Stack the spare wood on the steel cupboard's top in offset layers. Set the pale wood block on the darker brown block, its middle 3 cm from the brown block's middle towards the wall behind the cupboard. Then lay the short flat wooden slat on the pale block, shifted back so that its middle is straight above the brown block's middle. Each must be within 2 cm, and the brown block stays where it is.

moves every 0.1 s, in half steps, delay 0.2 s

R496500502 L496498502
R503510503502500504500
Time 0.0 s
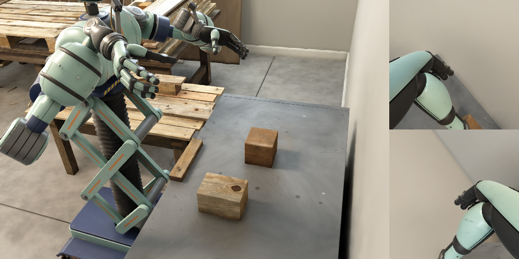C535 R477587426592529473473497404096t515488623i521606624m504606625r487607622e385625428 L521629543530534411410478461096t515512623i521394624m504394625r487393622e504655637

R513528506505500510500 L497498500
R526554509508502518500
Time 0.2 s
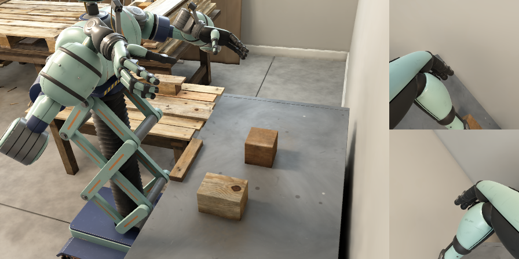C535 R477587427592529473473497404096t515488623i521606624m504606625r487607622e385625428 L521629543530534411410478461096t515512623i521394624m504394625r487393622e504655638

R533576510510502525500
R538592511513502527500
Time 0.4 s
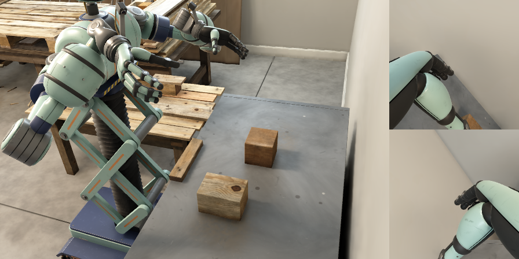C535 R479591427591534474473498404096t515488623i521606624m504606625r487607622e387626428 L521629543530534411410478461096t515512623i521394624m504394625r487393622e504655637

R535596512513502525500e549530508
R532598512512502523500e543530508
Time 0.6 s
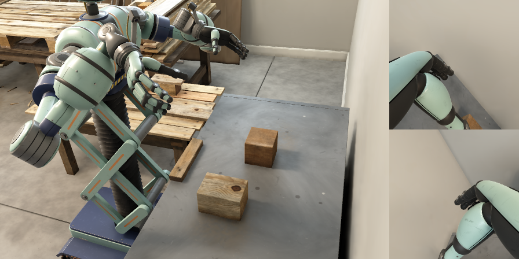C535 R483601428586543475473499404096t515488623i521606624m504606625r487607622e391628428 L522630543530534411410478461096t515512623i521394624m504394625r487393622e504655638

R529600512510500522500e539534510
R528600511509500521500e538536511
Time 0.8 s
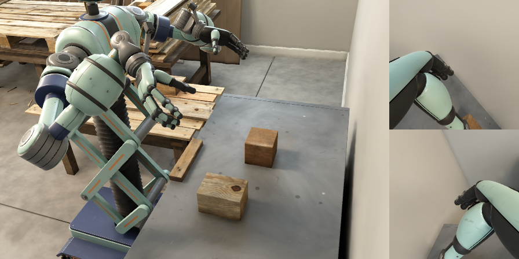C535 R487611429582552476472501404096t515488623i521606624m504606625r487607622e395631429 L522630543530534411410478461096t515512623i521394624m504394625r487393622e504655638

R528600508509502521500e533540510
R526602507510502519500e538538514
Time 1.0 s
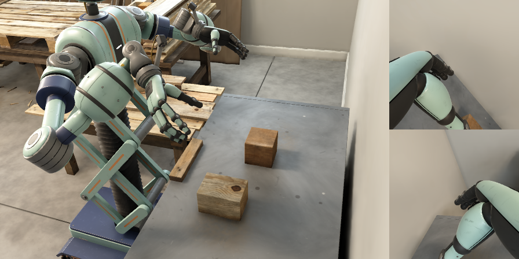C535 R490623431578559478472502404096t515488623i521606624m504606625r487607622e397633430 L521630543530534411410478461096t515512623i521394624m504394625r487393622e504655638

R525602508508502518500e535540514
R522598508507500517500e534538516
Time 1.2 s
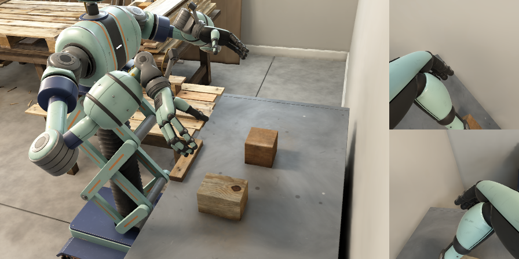C535 R493634432573566480471503404096t515488623i521606624m504606625r487607622e399637430 L521629543530534411410478461096t515512623i521394624m504394625r487393622e504655638

R520594507507500514500e532538517
R518582507506500511500e527534515
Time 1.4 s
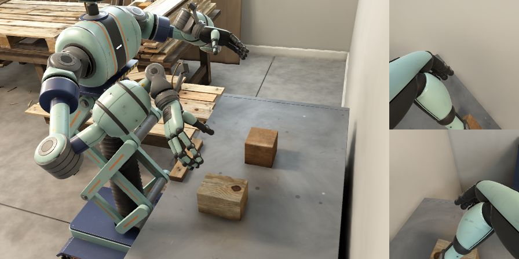C535 R496645432568571481470504405096t515488623i521606624m504606625r487607622e401641431 L521630543530534411410478461096t515512623i521394624m504394625r487393622e504655638

R512564505505502510500
R506538502
